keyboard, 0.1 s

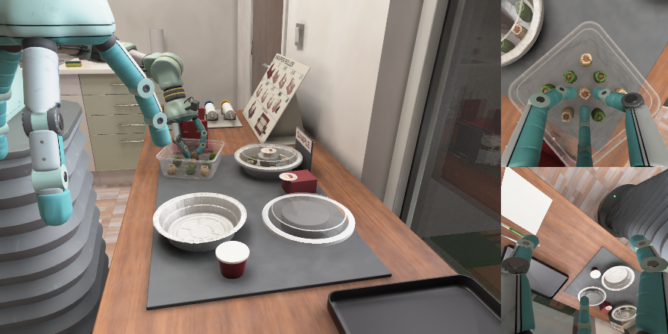R -144 112 267, 0 100 0, -29 0 96, 142, tips 0 -82 147, 71 41 147, -71 41 147. L -164 367 919, 27 91 -30, -34 -20 -92, 28, tips 0 22 146, 19 -11 147, -19 -11 147. Base. Camera 425, 1 41 91, 100 -2 0

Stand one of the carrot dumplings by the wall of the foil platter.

L> f4 s1 x1
